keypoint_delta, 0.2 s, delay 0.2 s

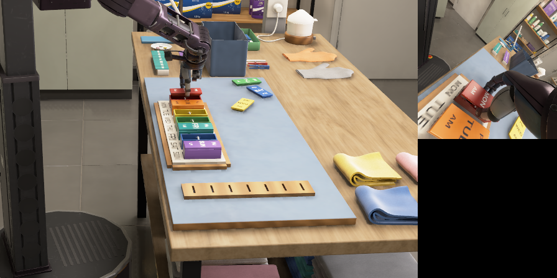R -28 689 1879, 0 100 0, -15 0 99, 35, tips 13 16 104, 20 64 105, 6 64 105, -9 36 47, -19 35 43. Base. Camera 773, 2 41 91, 100 -5 0

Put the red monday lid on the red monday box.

R499508502498499516503499486t501515497i499492499m499492498r500500500l500500500 B500500500
